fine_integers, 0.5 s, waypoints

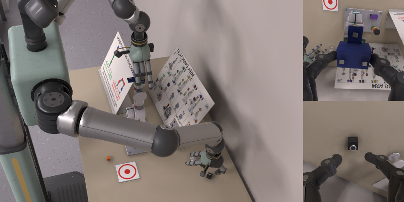R 657 -272 59, 14 16 -98, -71 70 1, 37, tips 0 -28 145, 23 100 132, 0 26 147, -23 99 132. L 409 -9 431, 0 -1 -100, 1 100 -1, 49, tips 0 34 144, 23 -78 145, 0 -33 147, -23 -83 143. Base. Camera 104 -1118 1432, 22 67 -71, 96 -28 3
65727,-27162,5861,-11397,27147,1311,3665,0,-2813,14478,2303,9989,13160,0,2621,14671,-2303,9925,13214,40928,-894,43119,154,31393,-154,4921,0,3408,14393,2303,-7759,14537,0,-3283,14691,-2303,-8259,14343,0,0,0

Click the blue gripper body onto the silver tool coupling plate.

65538,-27335,2341,-10449,27558,1111,3415,0,-2768,14490,2303,10289,12860,0,2471,14671,-2303,10273,12868,40975,404,45994,161,31404,-125,6189,0,4089,14463,2303,-9267,13683,0,-3911,14652,-2303,-9403,13643,-1,9,-2
